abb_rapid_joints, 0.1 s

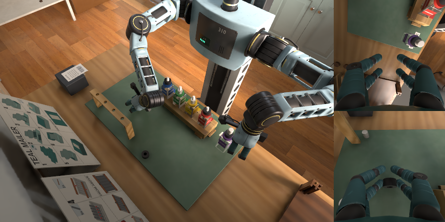R joints 93 3 -118 72 -95 104 67, 490 -135 851, 1 -68 -73, -100 -1 0, 9, tips 19 -15 129, 19 10 128, -19 22 131, -19 -20 131. L joints 127 74 -112 106 -77 100 -132, 429 364 1026, -1 0 -100, -95 -30 1, 30, tips 18 23 131, 19 -23 131, -19 -24 132, -19 23 131. Torso joints 650. Base. Camera 803 404 1659, -40 -40 -83, -71 70 1
T_ROB_R: MoveAbsJ [93.1,3.3,-118.3,72.2,-95.0,103.6,66.9], vmax, fine, tool0;
T_ROB_R: g_MoveTo 8.9;
T_ROB_R: Set_thumb [18.6,-15.0,129.1];
T_ROB_R: Set_index [18.6,10.1,127.8];
T_ROB_R: Set_middle [-18.6,21.7,130.8];
T_ROB_R: Set_ring [-18.6,-20.3,130.8];
T_ROB_L: MoveAbsJ [126.7,74.0,-112.5,105.6,-76.9,100.1,-131.8], vmax, fine, tool0;
T_ROB_L: g_MoveTo 30.4;
T_ROB_L: Set_thumb [18.4,23.4,131.1];
T_ROB_L: Set_index [18.6,-23.2,131.2];
T_ROB_L: Set_middle [-18.6,-23.7,131.5];
T_ROB_L: Set_ring [-18.6,23.3,131.0];
Set_torso [650.2];
Set_base [0.0,0.0,0.0];

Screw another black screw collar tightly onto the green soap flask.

T_ROB_R: MoveAbsJ [95.5,13.9,-114.4,81.8,-93.0,94.9,67.0], vmax, fine, tool0;
T_ROB_R: g_MoveTo 11.2;
T_ROB_R: Set_thumb [18.6,-15.5,129.4];
T_ROB_R: Set_index [18.6,12.1,128.8];
T_ROB_R: Set_middle [-18.6,12.7,128.8];
T_ROB_R: Set_ring [-18.6,-12.3,128.8];
T_ROB_L: MoveAbsJ [126.5,74.1,-112.6,105.8,-77.1,99.8,-131.8], vmax, fine, tool0;
T_ROB_L: g_MoveTo 30.6;
T_ROB_L: Set_thumb [18.4,24.1,131.0];
T_ROB_L: Set_index [18.6,-23.7,131.2];
T_ROB_L: Set_middle [-18.6,-23.9,131.4];
T_ROB_L: Set_ring [-18.6,23.9,131.1];
Set_torso [652.2];
Set_base [0.1,0.0,0.0];
